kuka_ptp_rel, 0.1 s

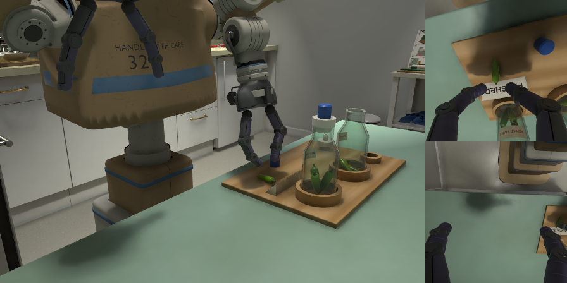R joints 156 34 -123 116 -75 47 74, 327 -271 245, 0 0 -100, 0 100 0, 126, tips 0 -74 146, 0 74 147. L joints 113 -11 -107 89 -70 5 90, 402 -7 63, 26 -4 -97, 18 98 1, 26, tips 0 21 146, 0 -21 147. Torso joints 392. Base. Camera 768 -539 302, -66 69 -31, 73 69 -2

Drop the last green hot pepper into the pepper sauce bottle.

L: PTP_REL {A1 -1.37, A2 0.13, A3 -0.77, A4 -0.36, A5 0.92, A6 -1.19, A7 -0.39}
L: GRIP(26.3)
